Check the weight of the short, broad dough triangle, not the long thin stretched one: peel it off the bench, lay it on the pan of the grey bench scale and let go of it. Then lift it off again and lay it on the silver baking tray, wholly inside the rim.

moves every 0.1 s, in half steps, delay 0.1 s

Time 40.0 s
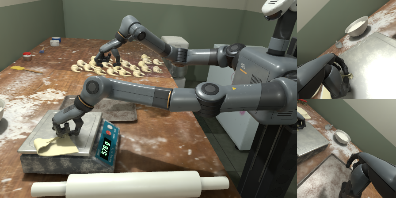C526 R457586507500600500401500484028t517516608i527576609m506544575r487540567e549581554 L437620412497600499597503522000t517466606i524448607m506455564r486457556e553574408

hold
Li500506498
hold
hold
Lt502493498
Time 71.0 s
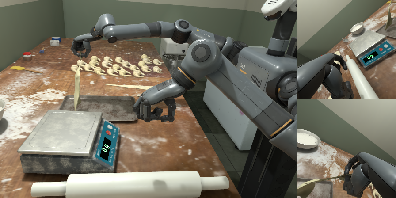C526 R420580522479598500407480529000t515536607i524549609m506545563r486543556e543543532 L510581383500600500599500511020t517479608i526429609m506456575r487460566e603577343

hold
hold
hold
hold
hold
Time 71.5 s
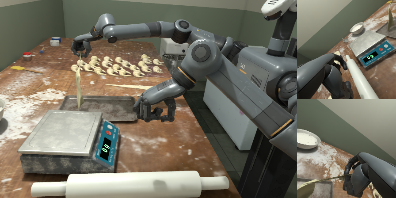C526 R420580522479598500407480529000t515536607i524549609m506545563r486543556e543543532 L510581383500600500599500511020t517479608i526429609m506456575r487460566e603577343

hold
hold
hold
hold
hold
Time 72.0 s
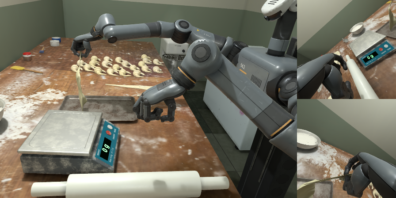C526 R420580522479598500407480529000t515536607i524549609m506545563r486543556e543543532 L510581383500600500599500511020t517479608i526429609m506456575r487460566e603577343

hold
hold
hold
hold
hold
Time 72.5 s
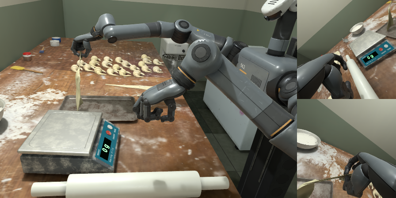C526 R420580522479598500407480529000t515536607i524549609m506545563r486543556e543543532 L510581383500600500599500511020t517479608i526429609m506456575r487460566e603577343

hold
hold
hold
hold
hold
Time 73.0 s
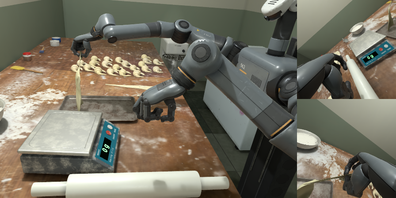C526 R420580522479598500407480529000t515536607i524549609m506545563r486543556e543543532 L510581383500600500599500511020t517479608i526429609m506456575r487460566e603577343

hold
hold
hold
hold
hold
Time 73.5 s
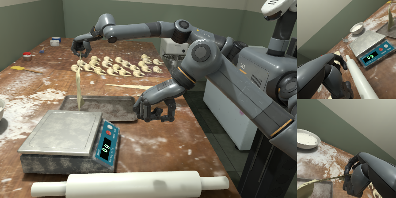C526 R420580522479598500407480529000t515536607i524549609m506545563r486543556e543543532 L510581383500600500599500511020t517479608i526429609m506456575r487460566e603577343

hold
R499500511
R496502523501500503500
R495504534502500505500
R493504542502500505500
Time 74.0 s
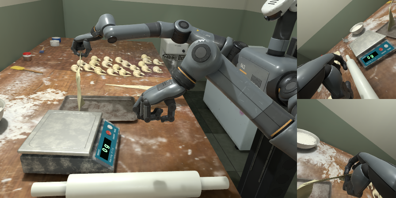C526 R419581526477597501407478529000t515536607i524549609m506545563r486543556e543544534 L510581383500600500599500511020t517479608i526429609m506456575r487460566e603577343

R492506548502500505500
R493510546502500505500
R494514545502502505500
R499522538502502501500
R510530524500500496500
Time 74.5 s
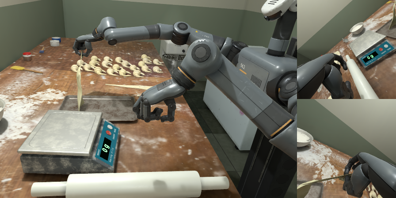C526 R417584538474596503408474529000t515536607i524549609m506545563r486543556e543547539 L510581383500600500599500511020t517479608i526429609m506456575r487460566e603577343

R520534509499500490500
R530534500499500486500e506488517
R534532496498502483500
R540532494498502483500
R542534491498500483500
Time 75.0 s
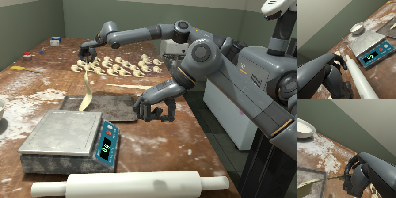C526 R425594538486599502406486530000t515536607i524549609m506545563r486543556e545545544 L510581383500600500599500511020t517479608i526429609m506456575r487460566e603576343

R543534492497502485500
R544536490497502485500
R544538486498504487500
R546540482499504490500
R547542480498504495500e517484523
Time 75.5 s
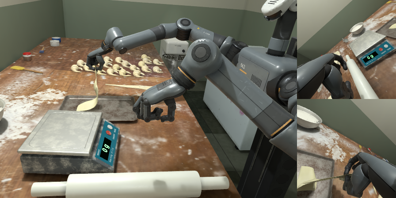C526 R438604535498600500406498533000t515536607i524549609m506545563r486543556e549543551 L510581383500600500599500511020t517479608i526429609m506456575r487460566e603576343

R547544480500504496500
R548544479499504497500
R548548479498506499500
R547548478500508500500
R547548480501508498500
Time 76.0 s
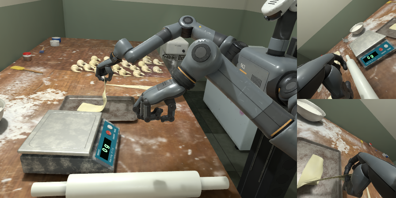C526 R452618529500600500408499539000t515536607i524549609m506545563r486543556e553541557 L510581383500600500599500511020t517479608i526429609m506456575r487460566e603577343

R546548482498508499500
R546550482498510499500
R544550486500512500500e500506504
R541548488500512500500e497506501
R538548489501512498500
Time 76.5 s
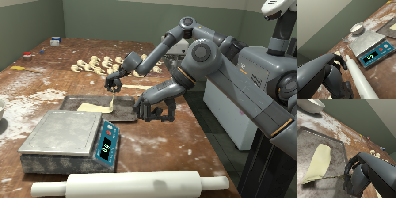C526 R463630525499600500412499547000t515536607i524549609m506545563r486543556e554542560 L510581383500600500599500511020t517479608i526429609m506456575r487460566e603576343

R536548492501512498500
R528542495500512500500
R523538496500512500500
R517532498500510500500
R513526498500506500500
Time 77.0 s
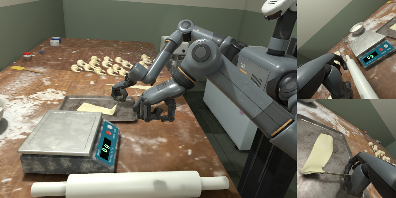C526 R470641524500600500418500557000t515536607i524549608m506545563r486543556e553547559 L510581383500600500599500511020t517479608i526429609m506456575r487460566e603576343

R507516499
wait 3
R500498500t503505499i500495498m500500501r500500501
Rt502493505i501510505m500499505r500499505
R500496500t502481507i503528508m500499507
Rt502477506i503534507m500498509r500497507
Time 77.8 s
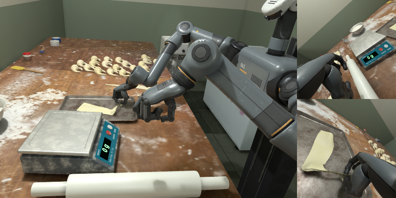C526 R471643524500600500418500557000t517532610i524554611m506544566r487542559e552548559 L510581383500600500599500511020t517479608i526429609m506456575r487460566e603576343

R500496500t500482504m500499507r500498507
Rt500489502m500500505r500499505
R500498500
R500498500t500497500
R500496500
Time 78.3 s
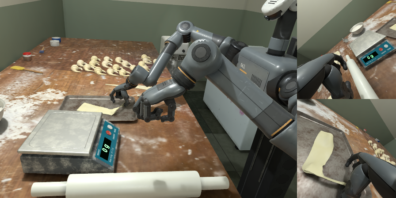C526 R471642524500600500418500557038t517509616i527584617m506544575r487540566e553547560 L510581383500600500599500511020t517479608i526429609m506456575r487460566e603576343

R500494500
R500478500e504482497
R500462500
R503448499
R509444500498498499500
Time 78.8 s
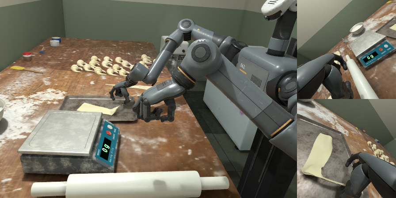C526 R471636524500600500418500557039t517509615i527584617m506544575r487540567e555543560 L510581383500600500599500511020t517479608i526429609m506456575r487460566e603576343

R513440501498494499500
R519440499501490498500
R526440498501488498500
R530438499500486500500e540472527
R533436498500484500500e544474529
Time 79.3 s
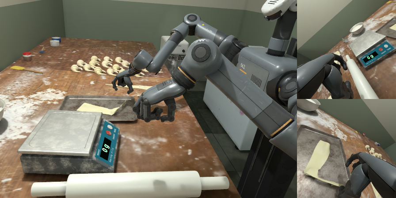C526 R476620524500600500414500551039t517509615i527584617m506544575r487540567e564536567 L510581383500600500599500511020t517479608i526429609m506456575r487460566e603577343

R533438498500484500500e542480528
R528446499500486500500
R521458500501490498500
R512476500501494498500
hold
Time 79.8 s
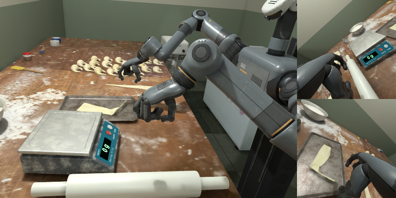C526 R483606523500600500408500540039t517509615i527584617m506544575r487540567e572533573 L510581383500600500599500511020t517479608i526429609m506456575r487460566e603576343

hold
hold
hold
hold
hold
